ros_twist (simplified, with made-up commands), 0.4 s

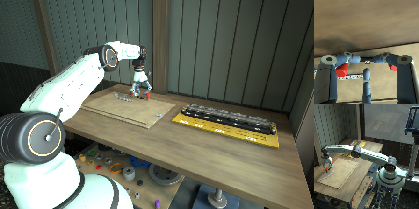R 101 -688 33, -1 0 -100, -77 64 0, 33, tips 0 -25 133, 21 12 132, -21 12 132. Base. Camera -477 170 414, 43 -81 -40, -88 -47 0

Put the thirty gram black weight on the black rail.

twist: {linear: {x: 0.001, y: -0.003, z: -0.053}, angular: {x: 0.00, y: 0.00, z: 0.00}}
gripper: {position: 0.033}
thumb: {thumb_x: 0.000, thumb_y: 0.000, thumb_z: 0.000}
index: {index_x: 0.000, index_y: 0.000, index_z: 0.000}
middle: {middle_x: 0.000, middle_y: 0.000, middle_z: 0.000}
cmd_vel: {linear: {x: 0.000, y: 0.000}, angular: {z: 0.000}}
